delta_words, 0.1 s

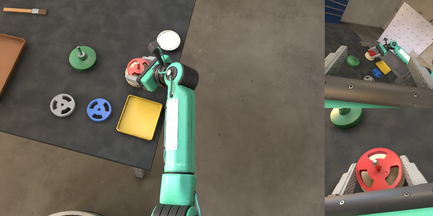R -40 817 434, -60 65 46, 61 0 79, 74. L -587 508 360, 94 7 32, 32 -40 -86, 110. Camera 856, 4 94 34, 100 -5 0

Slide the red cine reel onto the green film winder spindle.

R up 2 near 1 close 7 L right 0 tipaway 0
